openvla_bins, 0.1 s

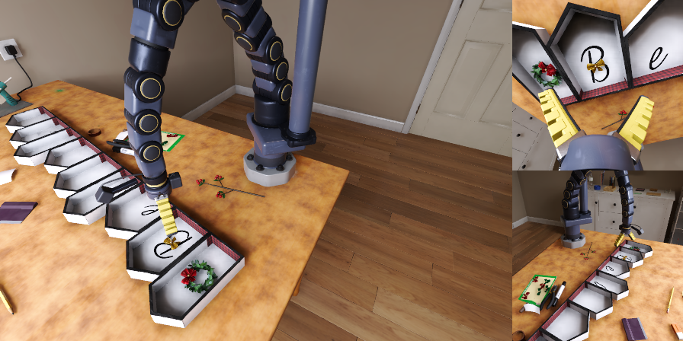R -197 92 590, 0 78 63, -43 -57 70, 86. Camera 1299, 0 -78 -63

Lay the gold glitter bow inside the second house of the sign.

131 120 126 128 128 128 255
